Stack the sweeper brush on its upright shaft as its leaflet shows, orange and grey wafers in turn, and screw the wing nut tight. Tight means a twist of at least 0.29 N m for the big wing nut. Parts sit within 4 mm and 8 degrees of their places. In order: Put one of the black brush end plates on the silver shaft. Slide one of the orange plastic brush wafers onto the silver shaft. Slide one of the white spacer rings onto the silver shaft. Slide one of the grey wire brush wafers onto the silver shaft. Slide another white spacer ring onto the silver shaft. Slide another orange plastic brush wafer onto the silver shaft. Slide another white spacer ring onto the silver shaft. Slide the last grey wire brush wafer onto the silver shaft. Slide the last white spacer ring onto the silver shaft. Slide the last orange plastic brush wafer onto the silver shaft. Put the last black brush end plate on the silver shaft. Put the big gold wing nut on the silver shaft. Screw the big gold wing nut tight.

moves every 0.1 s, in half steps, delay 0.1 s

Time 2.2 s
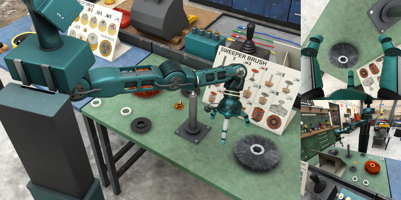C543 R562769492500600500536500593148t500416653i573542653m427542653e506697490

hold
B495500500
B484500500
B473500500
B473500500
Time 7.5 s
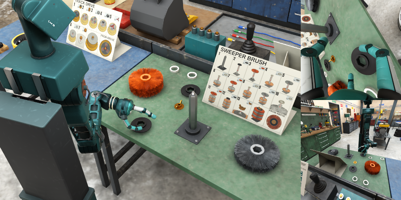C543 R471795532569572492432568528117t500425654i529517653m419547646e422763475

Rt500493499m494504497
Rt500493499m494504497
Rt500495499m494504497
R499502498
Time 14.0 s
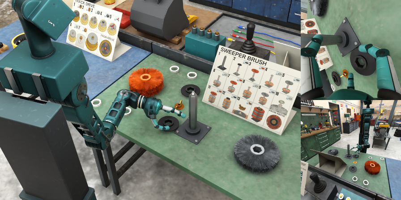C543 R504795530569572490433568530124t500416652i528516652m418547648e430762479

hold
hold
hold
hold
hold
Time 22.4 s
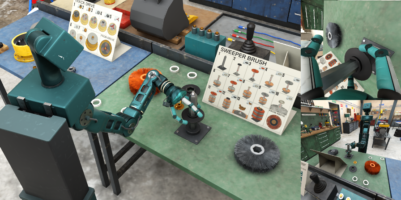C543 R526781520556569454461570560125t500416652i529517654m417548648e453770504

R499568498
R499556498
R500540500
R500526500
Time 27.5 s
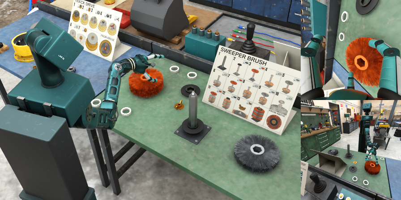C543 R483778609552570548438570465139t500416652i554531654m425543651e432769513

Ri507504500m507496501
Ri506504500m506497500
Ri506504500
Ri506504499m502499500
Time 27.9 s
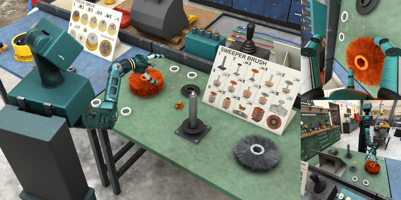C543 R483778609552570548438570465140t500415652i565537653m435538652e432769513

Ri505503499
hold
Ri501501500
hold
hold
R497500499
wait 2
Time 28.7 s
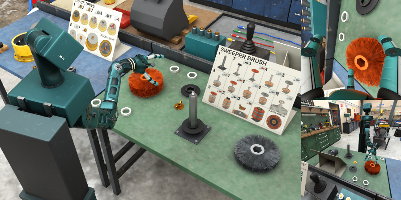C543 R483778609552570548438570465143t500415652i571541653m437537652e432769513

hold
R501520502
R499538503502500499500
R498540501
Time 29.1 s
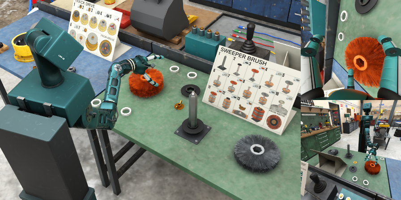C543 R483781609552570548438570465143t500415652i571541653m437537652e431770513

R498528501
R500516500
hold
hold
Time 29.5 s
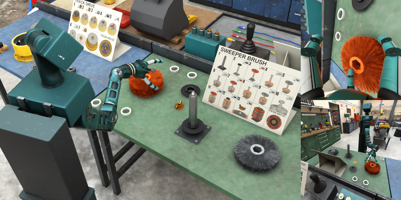C543 R483786610552570549438571465143t500415652i571541653m437537652e431771511

Rm501500500
Ri492495501
Ri479488505
Ri479488504
Ri479488503
Ri479488502m504497502
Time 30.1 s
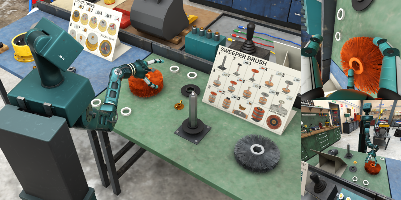C543 R483786609552570549438570465137t500415652i560535656m434538652e431771511

Ri479488500m510494503
Ri479488500m518490505
Ri479488499m520488505
Ri479488499
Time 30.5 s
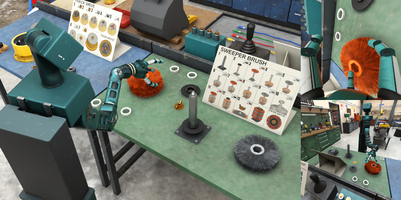C543 R483786610552570549438570465134t500416652i551529657m428542650e431771511

hold
hold
R500490500
R499476498
R504456492503506503500
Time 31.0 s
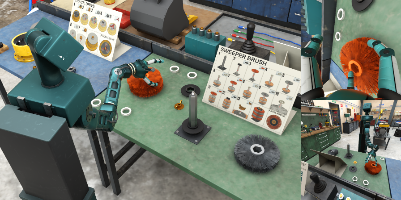C543 R483785609552570549438570465134t500416652i550529657m427542650e431771511

R509444482506512504500
R523434461506522506500
R538430438504530507500
R551426419503532503500
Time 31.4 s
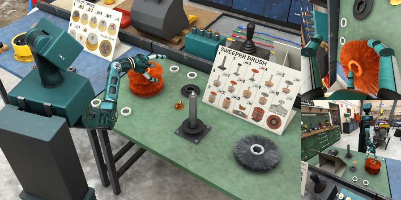C543 R486773603555570545432569475134t500416652i550529657m427542650e432770512

R558424409503534501500
R560426402500534500500
R559426400500534500500
R556430399500534500500
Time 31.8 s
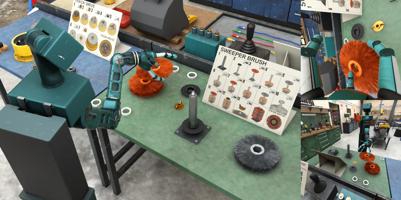C543 R498757583564570532428569493134t500416652i550529657m427542650e435769513

R556428399500534500500
R556430397498532501500
R555432395497532499500
R552436392499532498500
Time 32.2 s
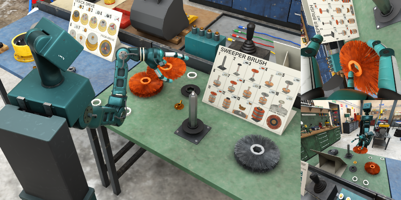C543 R510742561569571516428568510134t500416652i550529657m427542650e442766514

R551442390500532500500
R552454385500532500500
R551470383499532498500
R548494385499530498500
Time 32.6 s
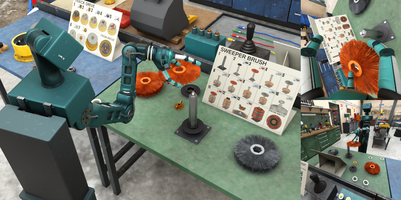C543 R521731536571570500432569526134t500416652i550529657m427542650e452761514

R544512392500528500500
R531520418500522500500
R519518445500514500500
R508512474
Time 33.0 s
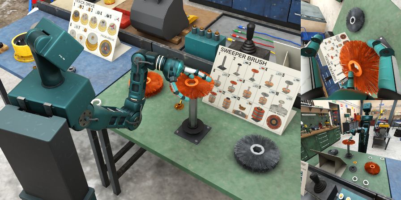C543 R529734516570570487438569538134t500416652i550529657m427542650e459764507

R502504493500502500500
hold
hold
R500516500501502504500
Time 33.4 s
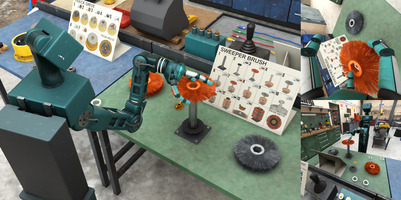C543 R530735514570570486439569539134t500416652i550529657m427542650e460765505

R501534497503502508500
R501538497502502506500
R500532500
R498530501503500501500
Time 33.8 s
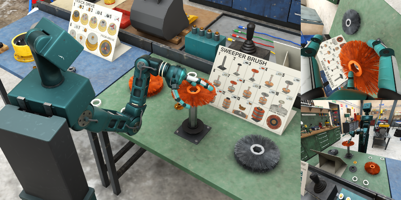C543 R530741513567573486437566540134t500416652i550529657m427542650e459767503

R500530500
R500544500
R500560500
R500574500
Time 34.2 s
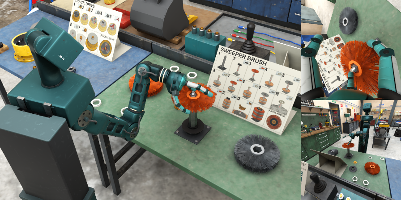C543 R530750513567573487436565541134t500416652i550529657m427542650e456772499

R500578500
R500582500
R500582500
R498584501500500500500
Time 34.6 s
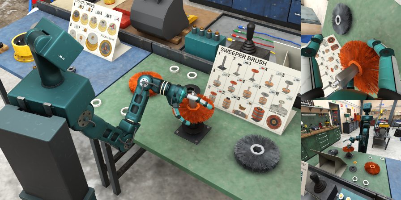C543 R530767513567573486437566541134t500416652i550529657m427542650e450779491

R498580501
R500570500
R500558500
R500540500
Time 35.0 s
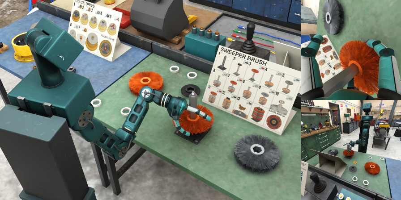C543 R530783513567573486437566541134t500416652i550529657m427542650e444783484

R500526500
hold
hold
hold
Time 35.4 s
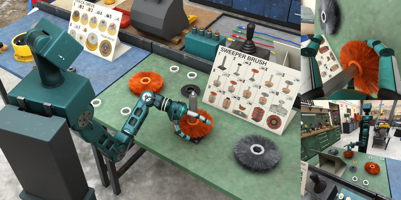C543 R530788513567573486437566541134t500416652i550529657m427542650e442785482

Ri512507499m488507493
Ri515509498m482510490
R498500501i518511496m482511489
Ri514508496m489506494
Ri504502498m501499502
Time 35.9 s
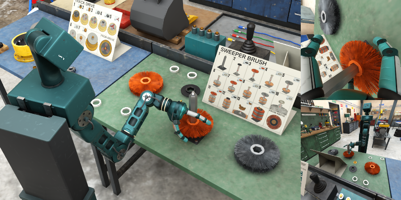C543 R530788513567573486437566541148t500416652i565537655m411551641e442785482

Ri499499499m506497505
Rm506496505
Ri498499499m504498503
Rm502499502
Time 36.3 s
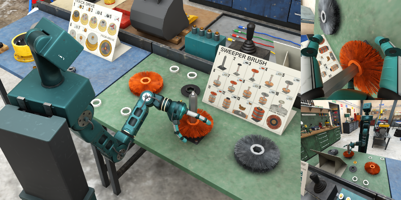C543 R530788513567573486437566541148t500415652i565538653m415549645e442785482

hold
hold
R484488503
R464472506
R446458508
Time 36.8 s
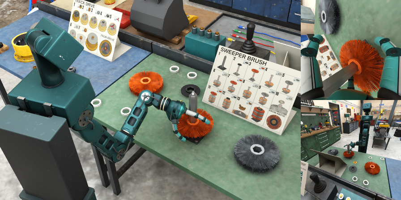C543 R528786514567573487437565541148t500416652i565537653m416548646e442785482

R436452511
R439464520499500498500
R445480531501498496500
R440494552503494495500
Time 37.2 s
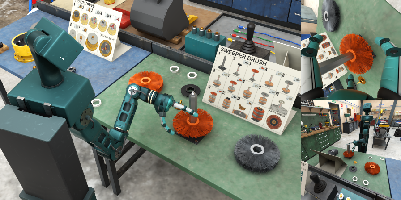C543 R515778517568572487437566541148t500416652i565537653m416548646e438785484

R431504570503492495500
R442508579501488497500
R464510580502486499500
R491512585501484504500
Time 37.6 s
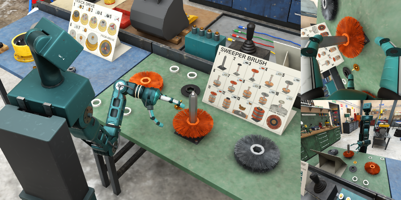C543 R502779532571570493437568537148t500416652i565537653m416548646e433784488

R512512593502482506500
R531510604502478506500
R540510611503476508500
R544510612503476508500
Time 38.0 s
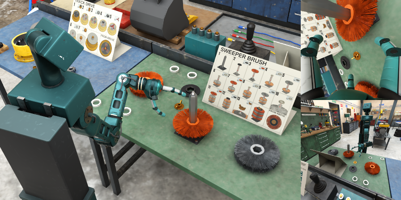C543 R506781553569572503430566528148t500416652i565537653m416548646e435779498

R543510604503476508500
R534508577504482507500
R521504550504486505500
R511500526
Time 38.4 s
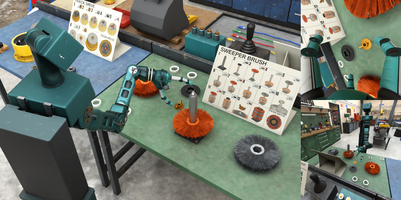C543 R513783573564576513423561519148t500416652i565537653m416548646e441771509

hold
hold
hold
B501500500
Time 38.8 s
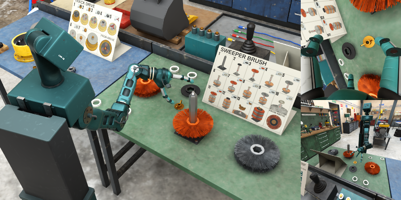C543 R514783575563576515422561517148t500416652i565537653m416548646e442769510

B508500500
B521500500
B535500500
B547500500
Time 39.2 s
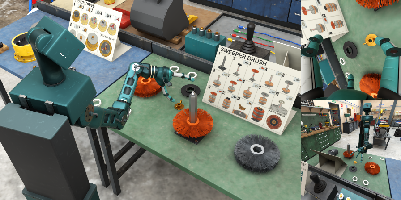C543 R516782579563576516423561518148t500416652i565537653m416548646e444769514

B556500500
B560500500
B560500501
B556500501
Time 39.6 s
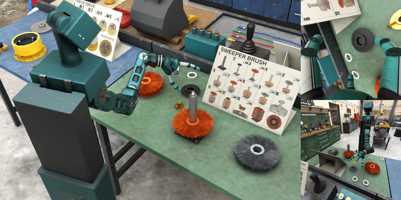C543 R525783603563576515422561517148t500416652i565537653m416548646e452769535

B548500500
B536500500
B522500500
hold
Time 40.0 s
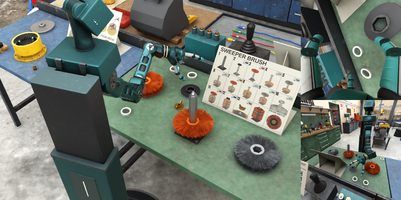C543 R532784621563576515422561517148t500416652i565537653m416548646e459769554

hold
hold
hold
hold
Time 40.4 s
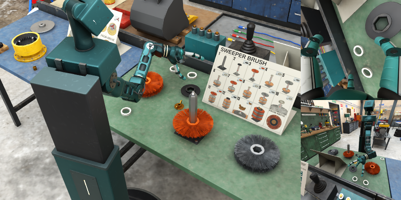C543 R532783621563576516423561517148t500416652i565537653m416548646e460769556

hold
hold
hold
R516512509
